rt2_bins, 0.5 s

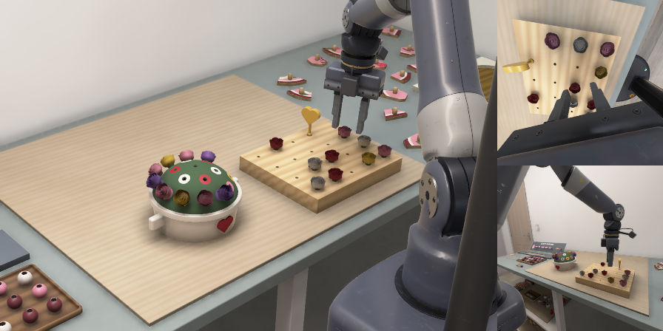R 494 -254 123, -1 8 -100, -91 -42 -3, 40. Base. Camera -461 935 881, 63 -60 -50, -68 -74 3

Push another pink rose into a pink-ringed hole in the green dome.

0 94 75 96 92 117 104 162 128 128 128
